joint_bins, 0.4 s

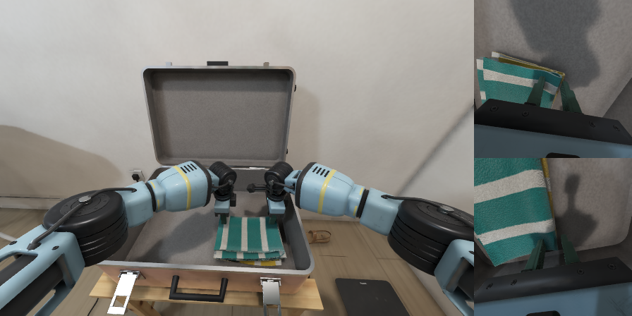R joints 115 19 -90 65 -101 80 -41, 646 -131 66, 0 0 -100, 100 -2 0, 32. L joints 118 5 -96 52 -95 77 136, 650 49 61, -1 1 -100, 100 -4 -1, 32. Torso joints 185. Base. Head 0 34. Camera 272 0 596, 82 0 -57, 0 -100 0

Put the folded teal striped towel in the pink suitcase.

137 138 130 153 121 130 143 74 139 140 129 157 122 128 145 74 128 128 128 128 128 128
